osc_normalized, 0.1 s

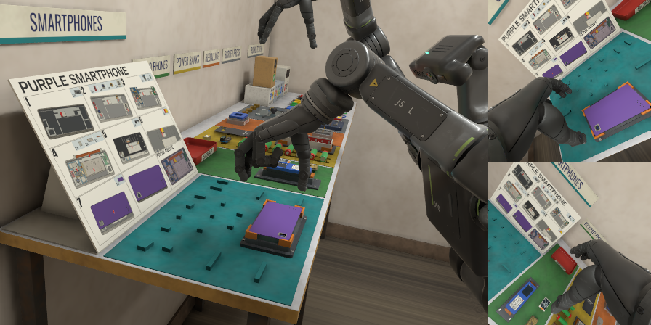R 529 -130 341, 0 0 -100, 100 0 0, 96, tips 15 -12 123, 21 106 124, 4 106 125, -13 107 122, -28 104 102. L 549 224 132, 0 0 -100, -96 27 0, 84, tips 16 2 124, 24 -96 125, 6 -97 125, -10 -40 66, -21 -39 59. Base. Camera 601 900 386, 0 -95 -32, -100 -3 9

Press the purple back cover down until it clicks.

[0.000, 0.000, 0.000, 0.000, 0.000, 0.000, -1.00, 0.000, 0.000, 0.000, 0.000, 0.000, 0.000, 0.000, 0.000, 0.000, 0.000, 0.000, 0.000, 0.000, 0.000, 0.000, 0.030, 0.082, 0.044, 0.000, 0.000, 0.000, -0.76, 0.000, 0.000, 0.000, 0.000, 0.000, 0.000, 0.000, 0.000, 0.000, 0.000, 0.000, 0.000, 0.000, 0.000, 0.000, 0.000, 0.000, 0.000]
